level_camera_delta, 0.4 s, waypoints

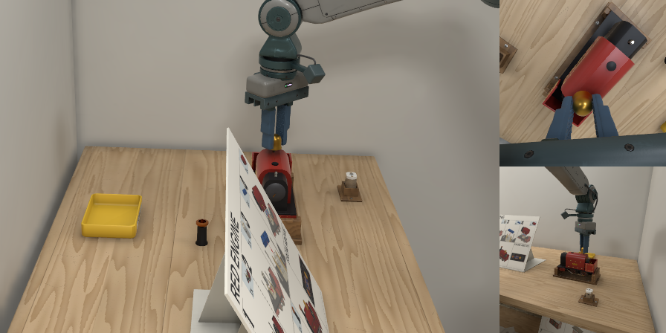R 69 543 1354, 0 100 0, -71 0 -70, 23. Camera 1499, 2 40 91, 100 -5 0

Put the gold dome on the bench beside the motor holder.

R553488495500565500490
